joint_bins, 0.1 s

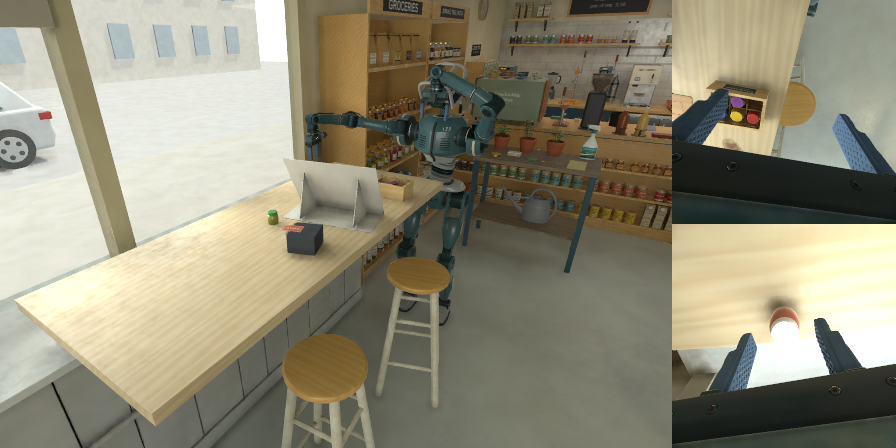R joints 115 69 -109 60 96 -98 71, 460 -579 1144, 1 2 -100, 99 16 1, 62. L joints 131 19 -71 92 -45 115 -90, 285 44 1393, 0 0 -100, 0 100 0, 110. Torso joints 484. Base. Camera 2158 745 1739, -74 -51 -43, -56 83 -1

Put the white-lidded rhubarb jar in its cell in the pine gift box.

128 128 128 127 128 128 128 143 128 128 128 128 128 128 128 255 128 128 128 128
